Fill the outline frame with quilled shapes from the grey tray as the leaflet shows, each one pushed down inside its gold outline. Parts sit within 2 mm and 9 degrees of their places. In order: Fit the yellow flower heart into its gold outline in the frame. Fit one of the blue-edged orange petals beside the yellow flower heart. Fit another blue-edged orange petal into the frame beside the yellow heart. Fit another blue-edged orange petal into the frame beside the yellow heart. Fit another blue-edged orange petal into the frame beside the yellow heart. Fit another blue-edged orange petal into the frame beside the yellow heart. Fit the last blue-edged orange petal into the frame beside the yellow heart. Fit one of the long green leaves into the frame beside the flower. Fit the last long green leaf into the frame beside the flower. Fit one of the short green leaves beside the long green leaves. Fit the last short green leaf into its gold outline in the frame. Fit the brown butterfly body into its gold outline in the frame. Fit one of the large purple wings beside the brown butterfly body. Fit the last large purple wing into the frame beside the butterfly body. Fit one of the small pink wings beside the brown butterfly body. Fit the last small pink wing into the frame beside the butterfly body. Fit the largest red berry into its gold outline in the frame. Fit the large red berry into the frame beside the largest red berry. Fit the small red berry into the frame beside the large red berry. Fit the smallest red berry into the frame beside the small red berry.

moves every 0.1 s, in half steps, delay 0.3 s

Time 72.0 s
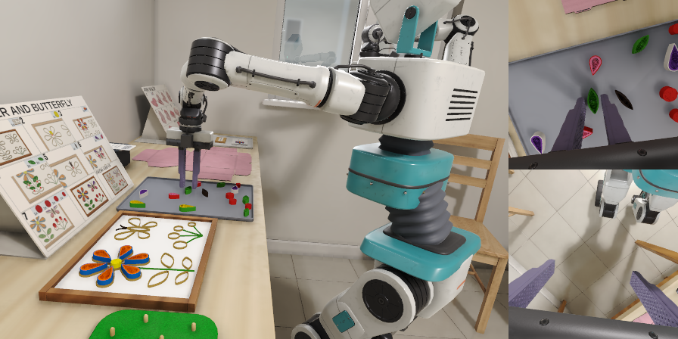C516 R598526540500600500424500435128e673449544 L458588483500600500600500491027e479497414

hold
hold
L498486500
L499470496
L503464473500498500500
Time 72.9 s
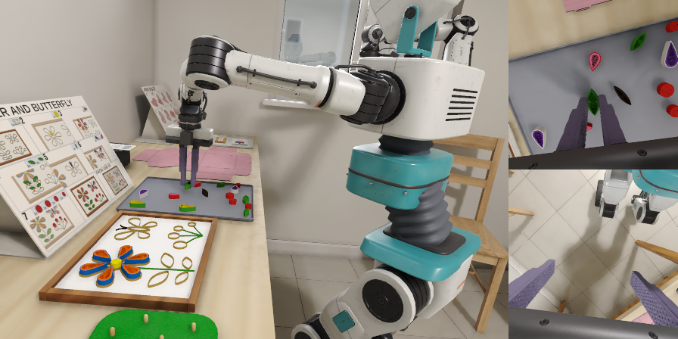C516 R598526541500600500424500435128e673449544 L458583479500600500600500492019e480496407

L511488384498482498500
L511492384500482498500
L511496382498482498500
L511498382498484498500
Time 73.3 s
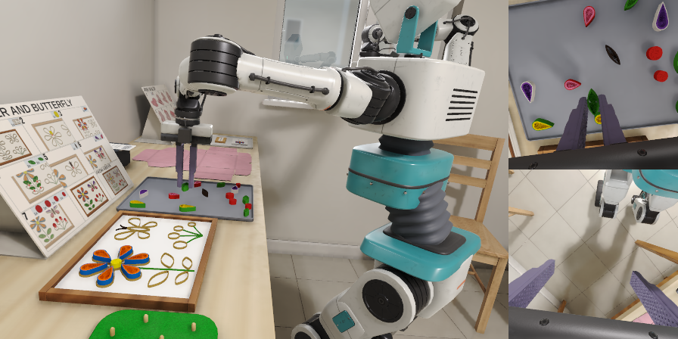C516 R598526540500600500424500435128e673449544 L460578456500600501600500505019e488501383

L509500382498484500500e575558424
L511504382498482500500e578562435
L511506384498482498500
L509510382498482498500
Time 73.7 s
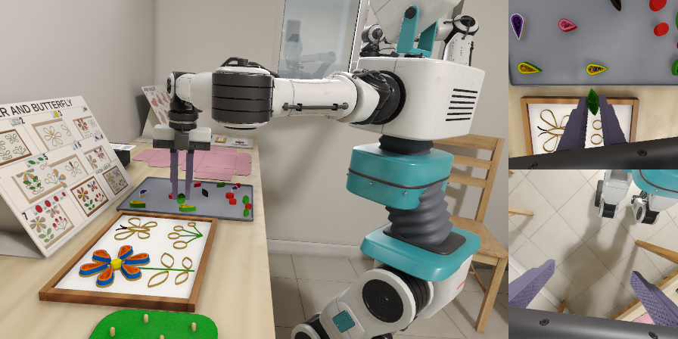C516 R598526540500600500424500435128e673449544 L463577430500600501598500518019e503513362

L509514384498484498495
L509516396498484500500
L507516412498484500500
L506516439498488500500
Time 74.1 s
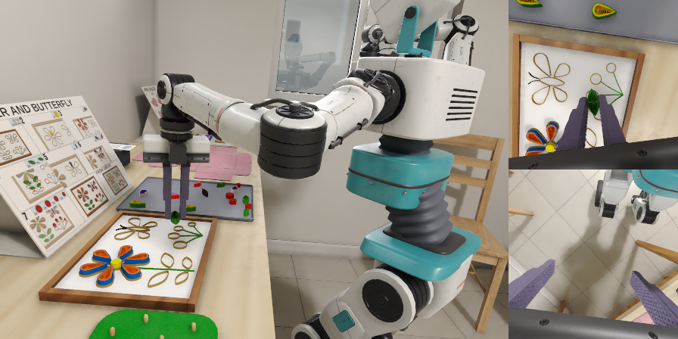C516 R598526540500600500424500435128e673449544 L465578404500600501595500531019e521522351

L503516461498494500500
L500510482498498500500
hold
hold
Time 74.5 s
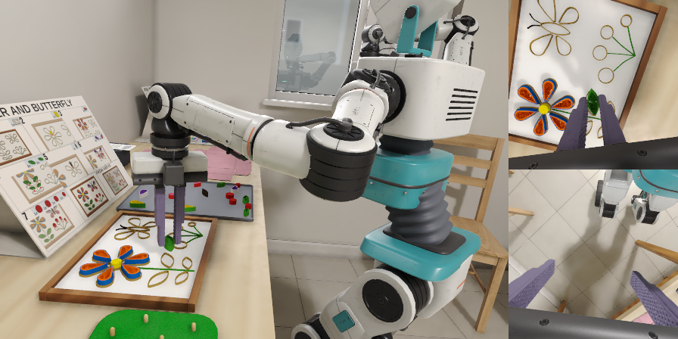C516 R598526540500600500424500435128e673449544 L467582387500600501591500541019e530524348

hold
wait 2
L500508498e500508502
L500516498
L500516498
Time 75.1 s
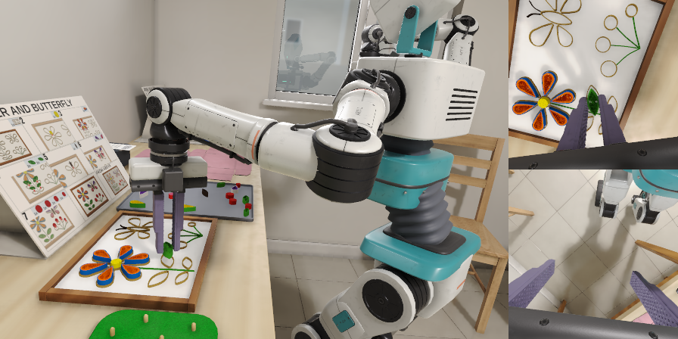C516 R598526540500600500424500435128e673449544 L466583386500600500591500541019e531524348

L500514500
L500514500
L500512500
L500508500
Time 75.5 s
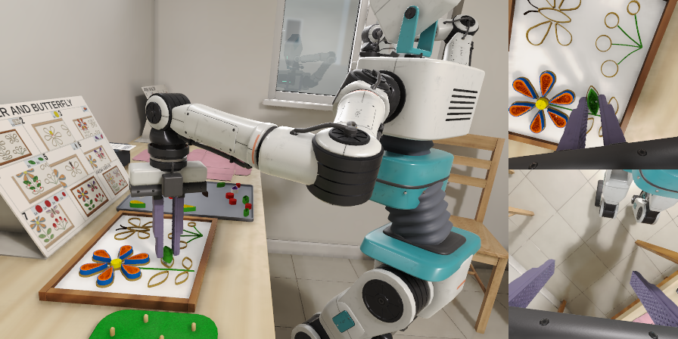C516 R598526540500600500424500435128e673449544 L466586386500600500591500541018e531525348

hold
hold
L500504500500498500510
L500504500500498500508
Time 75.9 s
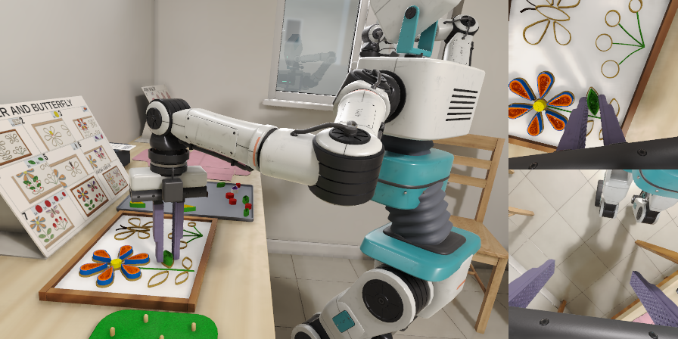C516 R598526540500600500424500435128e673449544 L466587386500600500591500541018e531525348

hold
hold
hold
hold
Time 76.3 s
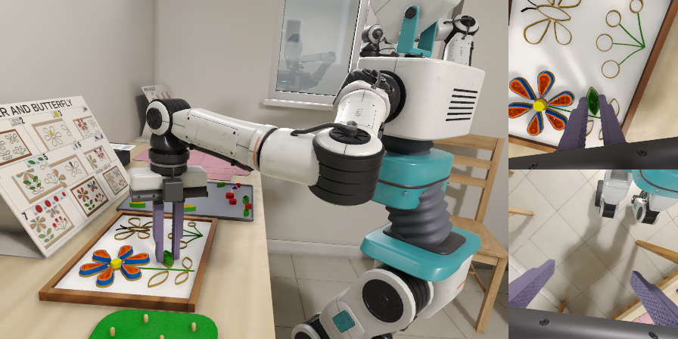C516 R598527540500600500424500435128e673449544 L467588386500600500591500542027e531525348

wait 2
L500484500
L503470504500502500500
L509466525500504500500
L521470550500506500500e484480502
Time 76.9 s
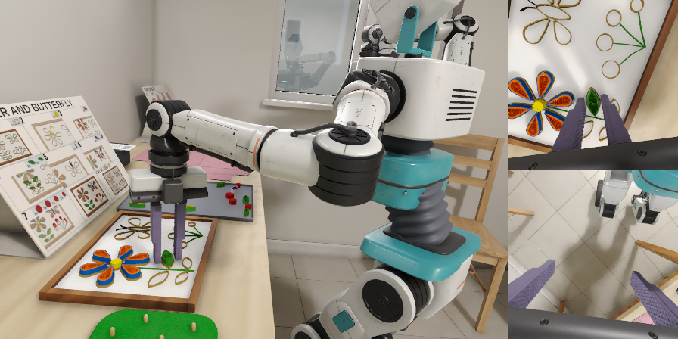C516 R598526540500600500424500435128e673449544 L467588386500600500591500542027e531524347

L532474576500510498500
L539480596500514498500
L542486603500514500500e454490518
L544490605502514500500e447490525
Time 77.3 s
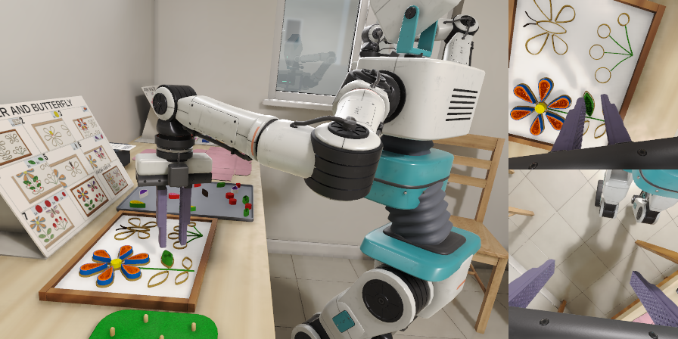C516 R598526540500600500424500435128e673449544 L470580393500600500592500538027e528521348

L544492605502516500500e436482535
L544496607502516498500
L542498607502514498500
L542502605502514500500
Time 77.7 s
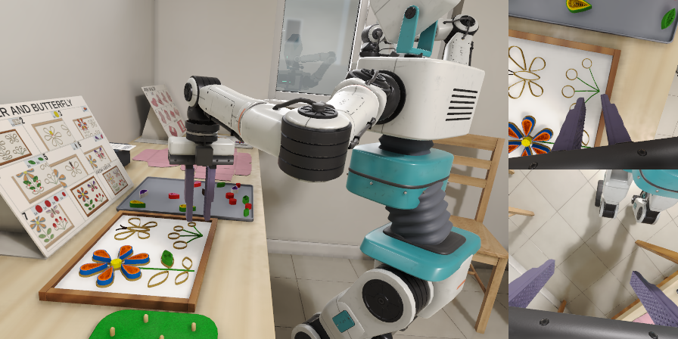C516 R598526540500600500424500435128e673449544 L479577416499600500596501528027e516517353

L544506607502516500500
L544510607502516500500
L542514607502514500500
L542518603502514498500
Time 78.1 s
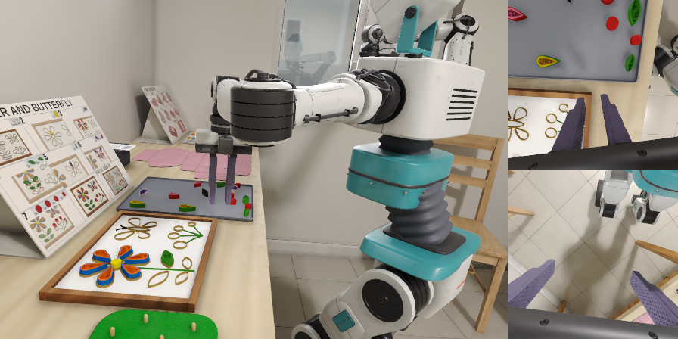C516 R598526540500600500424500435128e673449544 L489577440500600499599501516027e497508368

L536522592502514498500e454468611
L528524577504512499500e469474591
L519524554504510499500e484488563
L510524533502506500500e491502539
